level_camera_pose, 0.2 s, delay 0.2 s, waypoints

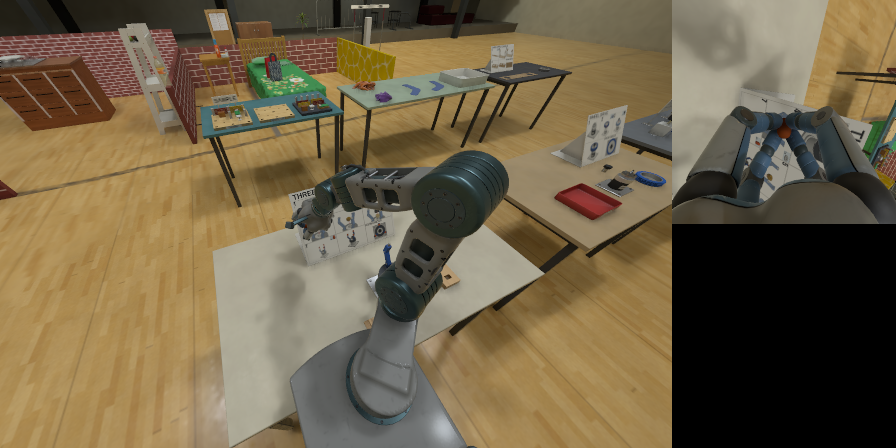R -97 562 523, -35 86 37, 19 -33 93, 14, tips 0 -16 157, 16 0 157, 0 17 157, -16 0 157. Base. Head -24 47. Camera 781, 0 73 69, 100 0 0
R476640381465586537519467593014t500500500i500500500m500500500r500500500 B500500500 E500500

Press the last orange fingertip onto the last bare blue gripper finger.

R505635374478591534501465594001t500508496i489500494m500488494r512500494 E501500
